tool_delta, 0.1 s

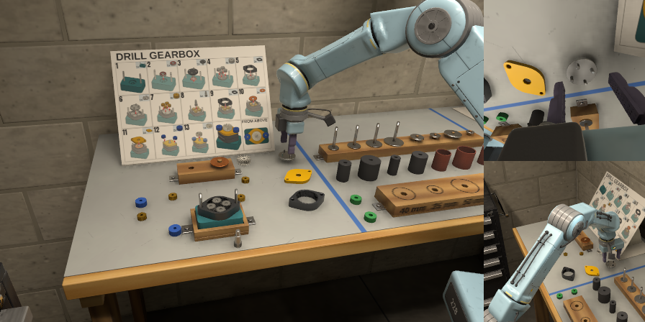R 135 457 859, 0 100 0, -19 0 98, 57. Base. Camera 506, 1 50 87, 100 -1 0

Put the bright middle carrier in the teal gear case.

R500500503500500501500 B500500500
